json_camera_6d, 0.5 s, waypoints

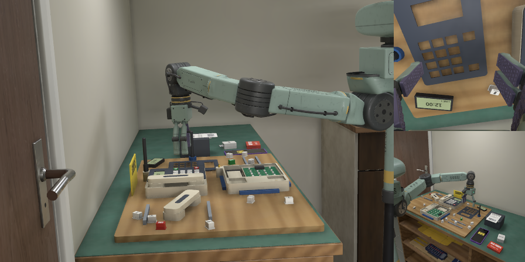R -41 56 1649, 7 98 18, -18 19 -96, 100. Base. Camera 436, -5 -98 -18
{"arm": {"position": [-0.041, 0.056, 1.649], "rotation": [0.981, -0.033, -0.193, -0.183, 0.191, -0.964], "gripper": 0.100}, "base": [0.000, 0.000, 0.000]}

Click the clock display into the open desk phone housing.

{"arm": {"position": [-0.148, 0.065, 1.730], "rotation": [0.961, 0.002, -0.276, -0.271, 0.188, -0.944], "gripper": 0.100}, "base": [0.000, 0.000, 0.000]}
